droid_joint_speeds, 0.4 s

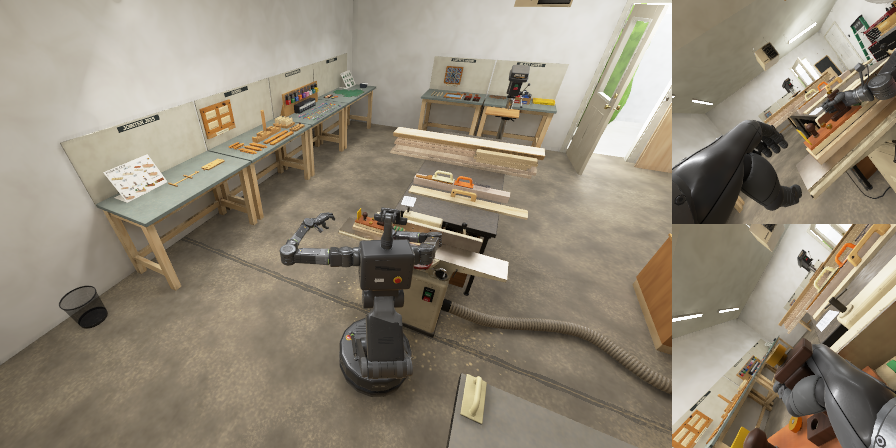R joints 73 32 -93 92 145 62 18, 662 -80 960, 75 65 9, 65 -76 8, 0, tips 13 46 120, 21 46 124, 4 45 124, -13 46 121, -27 51 108. L joints 80 88 -76 109 -32 28 118, 485 306 1013, 43 -44 -78, -55 56 -62, 57, tips 15 -11 124, 21 -83 125, 4 -83 125, -13 -84 121, -27 -85 109. Torso joints 232. Base. Camera -1249 298 2289, 80 -1 -59, -2 -100 -1

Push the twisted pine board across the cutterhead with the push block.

[0.00, -0.31, 0.06, -0.33, 0.02, -0.06, -0.03, 1.00, 0.000, 0.000, 0.000, 0.000, 0.000, 0.000, 0.000, 0.000, 0.000, 0.000, 0.000, 0.000, 0.000, 0.000, 0.000, 0.00, 0.00, 0.00, 0.00, 0.00, 0.00, 0.00, 0.40, 0.000, 0.000, 0.000, 0.000, 0.000, 0.000, 0.000, 0.000, 0.000, 0.000, 0.000, 0.000, 0.000, 0.000, 0.000, 0.000, 0.000, 0.000, 0.000]
